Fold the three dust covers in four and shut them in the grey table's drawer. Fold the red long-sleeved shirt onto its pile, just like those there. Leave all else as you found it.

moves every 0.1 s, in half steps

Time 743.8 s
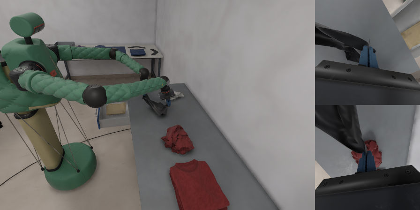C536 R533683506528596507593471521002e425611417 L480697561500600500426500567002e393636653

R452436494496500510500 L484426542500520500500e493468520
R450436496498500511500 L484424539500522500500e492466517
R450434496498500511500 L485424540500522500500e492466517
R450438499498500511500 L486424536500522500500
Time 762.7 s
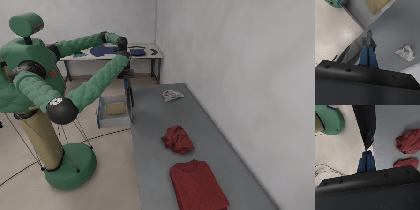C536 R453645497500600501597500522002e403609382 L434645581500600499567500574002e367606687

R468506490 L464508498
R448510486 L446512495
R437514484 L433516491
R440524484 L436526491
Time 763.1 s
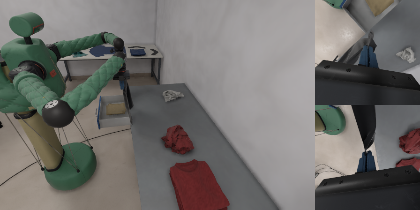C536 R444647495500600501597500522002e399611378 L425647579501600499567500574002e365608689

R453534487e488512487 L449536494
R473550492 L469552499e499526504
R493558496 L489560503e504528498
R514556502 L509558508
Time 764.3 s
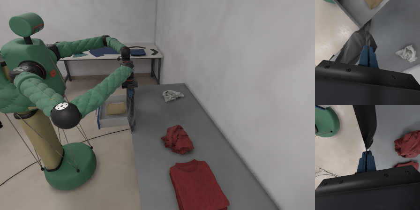C536 R462663499504600502597496522002e405616384 L443663583504600500567497574002e368614686

R576502514500500494500 L574502523503500494500
R576500514498500493500 L572502521503498494500
R576500514498500493500 L572500521
R575504516500500494500 L569506522504500496500
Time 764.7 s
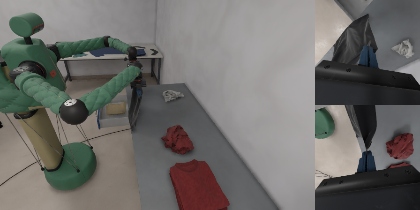C536 R475664502506600502597493522002e411617391 L456664586507600501566495575002e372615682

R572508513500500494500 L568510520503500494500
R569516513500500492500e531506546 L565518520504500493500
R564526512499502489500 L561528522504500490500e523514475
R562536512501502487500 L558538519505500488500
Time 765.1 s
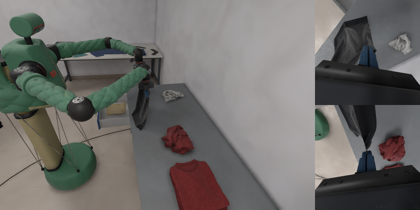C536 R491668506510599503597489522002e415618398 L472668589511599502566491574002e376617678

R560544511502500486500 L556544518505500488500
R559548509502500486500 L555550517505500488500
R556550510499500486500e522524538 L553552518504500487500e516526482
R556550510499500486500e522522538 L552552520504500487500e521532473
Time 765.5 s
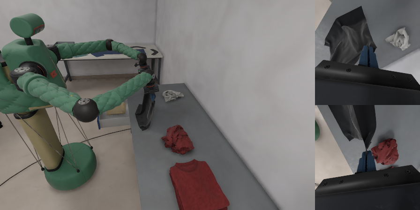C536 R503678508518598505596481522002e418623402 L484677592519598503565485574002e379621675

R556550510501500487500e515516532 L552552520505498488500e524536470
R556552510501502487500e521538540 L552556517505498488500e526542465
R557548508501502487500e522540544 L552550517504500487500e524534468
R557552508501500487500e522540547 L553552518504500487500
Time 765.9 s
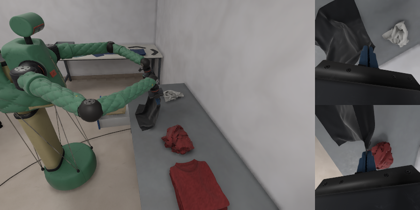C536 R514688511526596507594474521002e421627407 L495688594526596505564479574002e381627672

R559548509501500484500e521530546 L553550518505500488500
R556552510501500484500 L553552518505500488500
R556548510501502487500 L551552518505498488500
R556548510501502487500 L551552518504498487500
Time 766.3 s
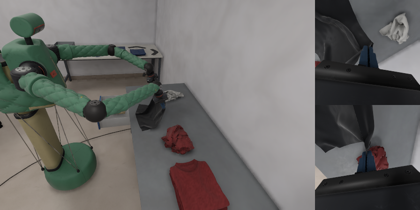C536 R526699514533594509592466521002e423632413 L507698597534594507562473574002e385632667

R556550510501502487500 L551550518504500487500
R556550510502500486500 L553552518505500488500e524536452
R556548507501500487500 L552550517506500487500e528534447
R556548507499500486500 L552550517506498487500e528538445
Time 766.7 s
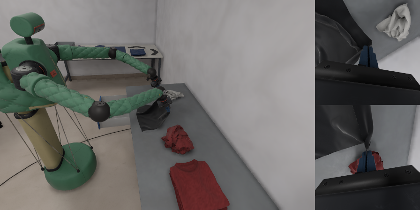C536 R537709516540591510589458520002e426638421 L519709600541591509560466573002e388638661

R554550508499502486500 L551552518504498487500e525546445
R556550510502502486500 L552550520504500487500e531544439
R556546510502502486500 L551548518504500487500
R544538505499500489500 L540540515504500490500
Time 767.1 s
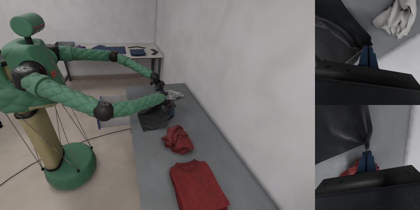C536 R549720519548587512585451519002e428645429 L530719602548587510557460572002e391644654

R531528501500500492500 L529530513504498493500
R517512499 L513514509
R505502497498502496500
hold
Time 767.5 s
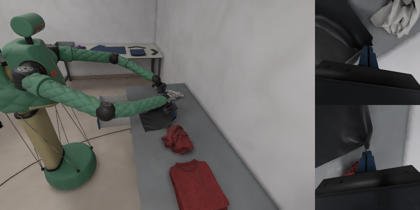C536 R553724520550586512583448519002e429648433 L534723603551585511555458572002e393646650

hold
hold
R490488493e504498517 L487490502499496501500
R478476491 L475478501496490502500
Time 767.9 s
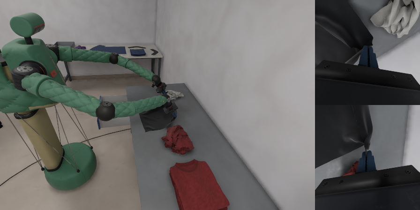C536 R552723520551585512583448519002e429647432 L534723603551586511555458573002e392646650

R464462486 L459464498492484503500
R452458484 L447460496488480505500
R442464483500502500500 L439468494486476506500e494498513
R437480484501504501500 L433482494486474509500e491502513
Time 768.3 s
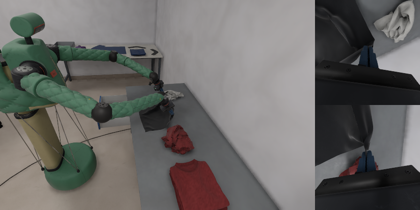C536 R543716518551585512583447518002e426643423 L525716601547588510546466582002e389643658

R434498481501506501500 L429498493486472509500e488514513
R432508483501508501500 L427508491486472509500e488518513
R430512483501508501500 L423514490485470511500
R431512481503508500500e486516474 L423514490485470511500
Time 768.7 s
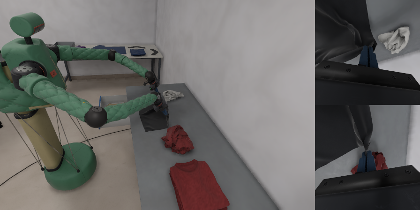C536 R530717515551585512584448513002e421643412 L511716599540591509530477593002e384644665

R431516481503508500500e483512471 L424520489486472509500
R432520483503508500500e483514474 L427524489488472508500
R435528482504510501500 L431530490488474508500
R437534484506512503500 L433536491491476508500
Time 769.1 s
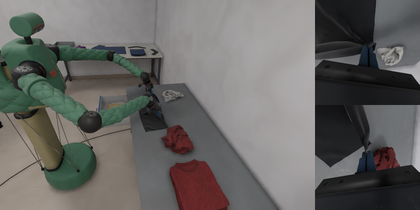C536 R516721512551585512585448507002e417645404 L497720596533594507513488598002e379648670

R441540485506514503500 L434544492493478507500
R441544488506514503500e485530487 L436546491493478507500
R443546486507514501500e484538488 L439548491492478506500e489534501
R443546486507514501500e474564487 L439548491492478506500
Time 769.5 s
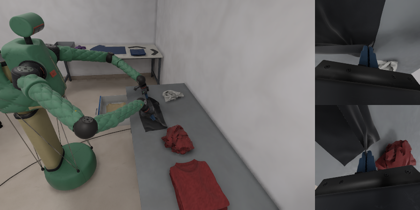C536 R505729510551585512586449497002e412650398 L485729594528596506499494600002e375655673

R444548488507514501500e465586488 L440548492493478507500
R448552486507514501500e461596492 L443552492493480507500
R454556488507514501500e459598498 L449556492493482507500
R458556490504514501500e458596502 L453558493495484506500
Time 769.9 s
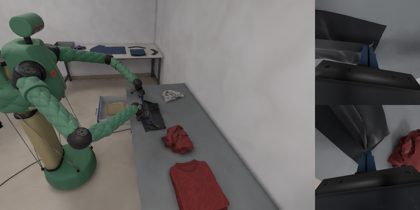C536 R494740507551585512586451486002e403667394 L474740592523597505485499599002e371661675

R467548492504510501500e464584508 L463548496497488506500
R474536493503508500500e469568510 L470538497499492504500
R486518495e485540511 L483518501499494501500
R494506497e498520511 L490506502
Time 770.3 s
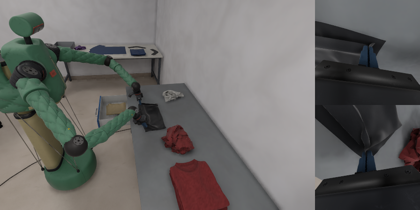C536 R489748506551585512585452480002e396679393 L469747591520598504479500598002e369665675

hold
hold
hold
R496502496e498516511 L493506502500500503500
R493508493e491526510 L489512501
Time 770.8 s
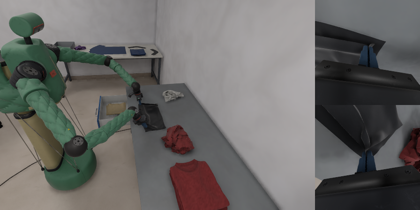C536 R489748506551585512585452480002e395680393 L468748591519598504478500598002e369665675

R487516491e482538508 L483518501500500506500
R482518490e476546508 L482522502500500506500
R484518491e478544510 L485520502500500506500
R488512492499502499510e485534511 L486514504499498504510
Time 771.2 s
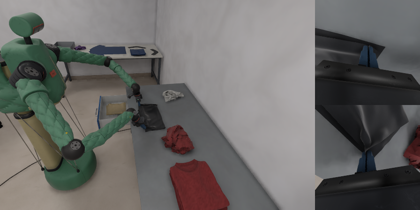C536 R486752505551585512586452480002e390687393 L466752590516599503479500598002e369667675

R494506495499502499509e493520510 L489508509
R497502497499502499517 L492504515501500501520
L495500512
R499498501500500500500 L495498512500500500500
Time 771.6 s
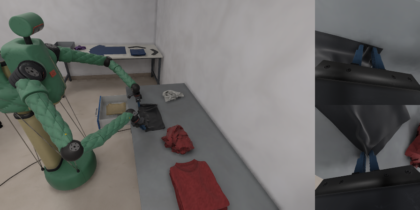C536 R486752504551585511585451479019e389689393 L465753592515599504478500598024e368667676

L495498509
hold
R493504502
hold
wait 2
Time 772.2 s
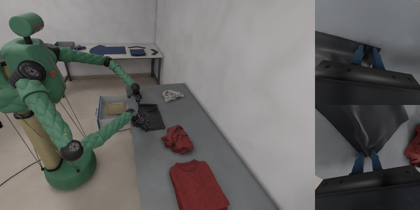C536 R486752504552585512585451479021e389689392 L464753593515599503478500598024e367667676

hold
L500498500
hold
hold
hold
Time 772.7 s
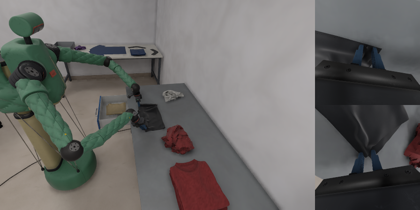C536 R486752504552585512585451479021e389689392 L465753593515599503478500598024e367667676

R486488495e493516505 L496490502
R477472490e480524498 L495482503
R478454486496494502500e480520495 L493470505
R485446487493488502504e489512501 L490464505
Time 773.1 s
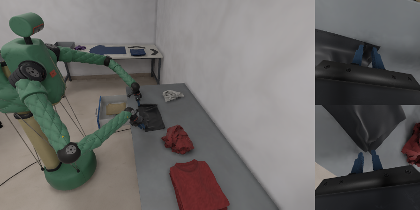C536 R483746502550586512586452482022e385692390 L464749594515599503478500598024e367666677

R503454494489480503500e510498509 L492464503
R517464505486474506504 L494468500500500500504
R526470510483468507500 L500470494500500503500
R526472510482468508503 L502472486499500504508
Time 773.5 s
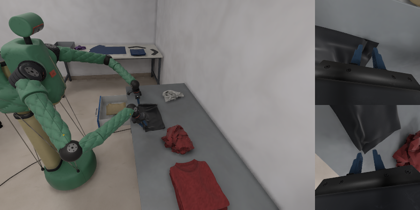C536 R486740502544589512589455504032e388689391 L464743593514599503478500598032e367663679

R526470507483468507500 L505472480497500506500
R526468510485468508503 L506474476497500506504
R525470509485470508500 L507474474499500507500
R525468511483468507503e544472534 L508476473499500507504
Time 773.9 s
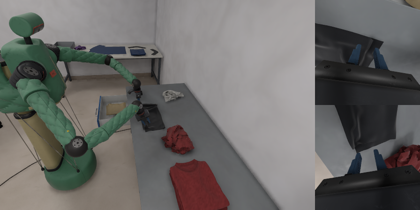C536 R492734504537592511588462528038e395683395 L465739588509600502478500598040e371662675

R525470509483468507500 L508476473497500506500
R525470509483468507503 L508478473497500506504
R526472513485468508500 L507478474499500507500
R528478520485468508503 L507480474500500506504e529496464
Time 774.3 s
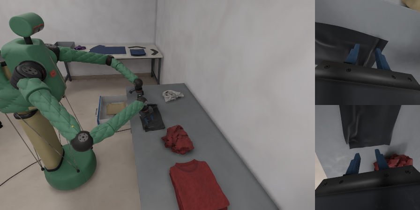C536 R498729506530595508580471552044e402677400 L467735582504600501478500598048e375661671

R531484528488468508500 L508482470499500504500e530494463
R530492535489468509503 L508484473499500504503
R532496539491466510500 L508488473497500506500
R532498545493466510503 L508490470
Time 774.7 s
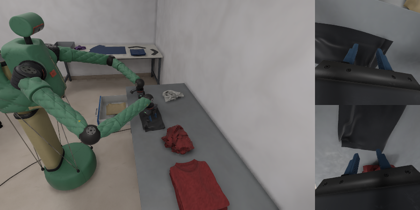C536 R505728513521598507567480571050e410674410 L470732576501600500478500598051e379660666

R532500545493466510500 L508494470
R532500545492466509503 L507496468500500500503
R534498543491466510500 L507500468
R535498545492466509503 L508502470
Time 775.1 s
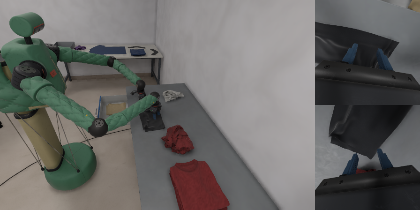C536 R512729522512599506549489586056e418672424 L472733569500600500478500598054e383660660

R534500543492468509500 L508506470500500500500
R532500542492468509503e538484598 L507508468500500500504
R531500544491466510500e537478603 L505508467
R528500547492466509500 L507508468
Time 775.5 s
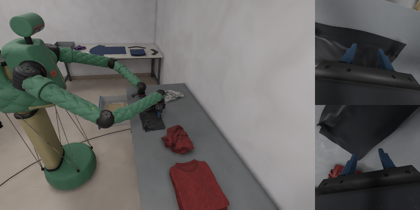C536 R520730530503600502528497596059e424668439 L474735563500600500478500598058e386662654

R519506554493466507500 L508508470e522506458
R506512559496466504503 L508508467500500500504
R495520568499464501500 L508508467
R487524572500464500500 L507512468
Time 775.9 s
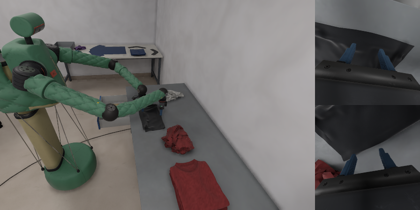C536 R521734543500600500504500600062e428667454 L476738556500600500478500598062e389663648

R482526575499464499500 L507510468
R480526576499464499500 L507508468
R482522565500470500500 L506506473
R486514549500480500503e500502569 L503504481499500499503
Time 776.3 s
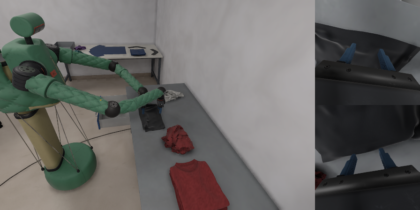C536 R518740556499600500481500598062e428669466 L478740550500600500478500598062e391665642

R491506525501490499500e501498547
hold
hold
R497496500500500500500
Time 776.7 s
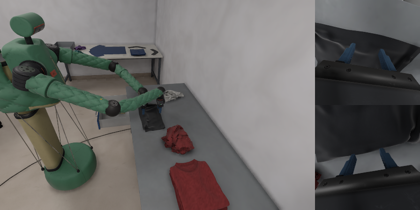C536 R518740558500600500478500598065e428669468 L478740549500600500478500598065e392665641

hold
hold
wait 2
R497494500
hold
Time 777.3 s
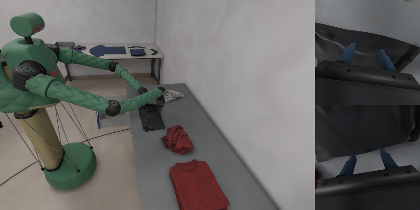C536 R518740558500600500478500598065e428669468 L478740550500600500478500598065e392665641

R497494500
hold
hold
R493532502 L492532500
R490564502 L489564501
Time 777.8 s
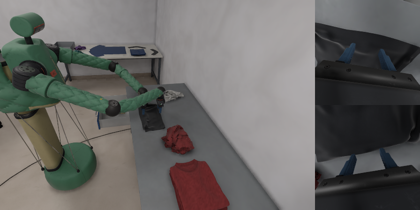C536 R518741558500600500478500598065e428669469 L478741550500600499478501598065e391666641

R490570502 L489572501e497538473
R496546502 L496546502
R497526500 L499526501
R496520499500500500497 L496520502
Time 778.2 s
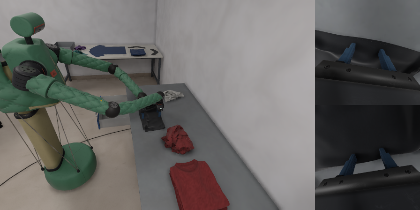C536 R517754559500600500478500598065e426675471 L477754550500600500478500598065e390671639

L497508500
hold
R497502500 L497502500500500500497
hold
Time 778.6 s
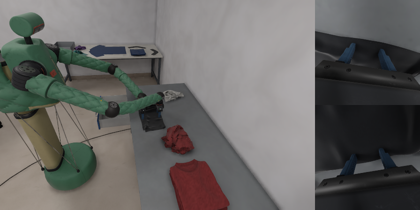C536 R517754559500600500478500598062e426675472 L477755549500600500478500598065e390672639

hold
hold
R497502500500500500503
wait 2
R497502500500500500493 L499502501500500500493
hold
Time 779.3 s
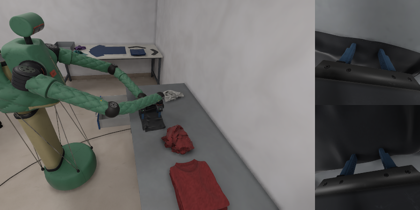C536 R517754559500600500478500598062e426675472 L476755549500600500478500598062e390672638

hold
hold
hold
hold
R497502500500500500490 L499502501500500500490
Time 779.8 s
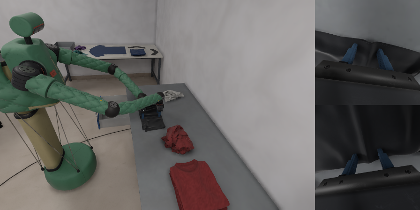C536 R517754559500600500478500598055e426675472 L477755549500600500478500598055e390672638

hold
hold
hold
R497502500500500500490 L496502502501500499490
